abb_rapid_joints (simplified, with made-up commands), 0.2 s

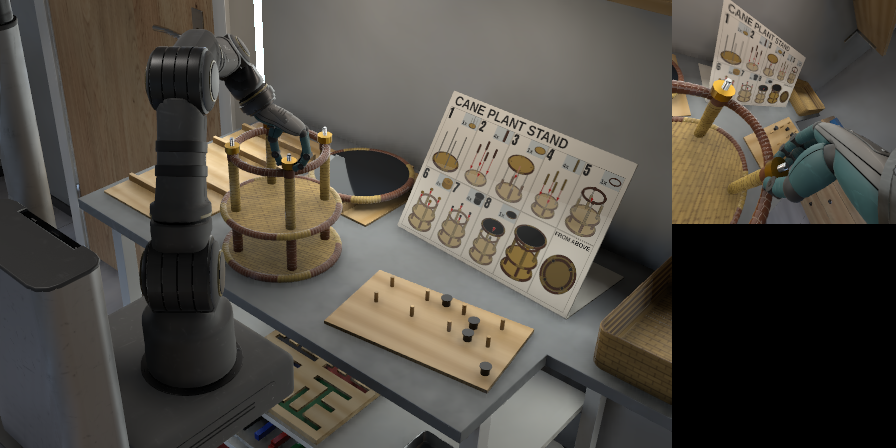R joints -43 19 -5 94 -35 79 113, 441 174 246, 0 1 -100, 43 -90 -1, 21, tips 14 20 104, 18 54 105, 3 53 105. Torso joints 584. Base. Camera -543 -833 1005, 62 57 -53, 68 -74 1
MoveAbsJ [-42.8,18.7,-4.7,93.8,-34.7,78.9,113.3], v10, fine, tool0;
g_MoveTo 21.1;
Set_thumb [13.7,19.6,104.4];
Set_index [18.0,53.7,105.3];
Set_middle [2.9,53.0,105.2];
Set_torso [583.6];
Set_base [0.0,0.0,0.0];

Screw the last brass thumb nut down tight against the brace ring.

MoveAbsJ [-41.7,33.5,-8.9,72.5,-20.2,101.6,136.9], v500, fine, tool0;
g_MoveTo 6.1;
Set_thumb [13.7,29.2,102.4];
Set_index [17.0,44.0,102.1];
Set_middle [3.4,49.0,103.7];
Set_base [0.1,0.0,0.0];
